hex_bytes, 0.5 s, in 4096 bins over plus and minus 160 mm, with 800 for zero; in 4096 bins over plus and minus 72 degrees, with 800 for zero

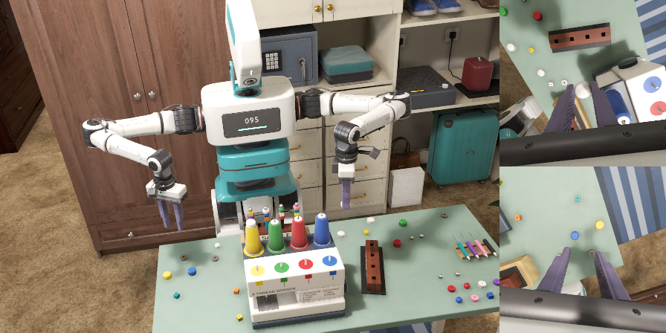R -352 1038 1297, 0 100 0, -91 0 41, 44. L 227 971 1268, 1 100 1, -16 1 -99, 29. Base. Camera 1270, -5 54 84, 100 9 0

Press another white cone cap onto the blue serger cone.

800800800800800800A7D4A3AE362F800800800D86800800800
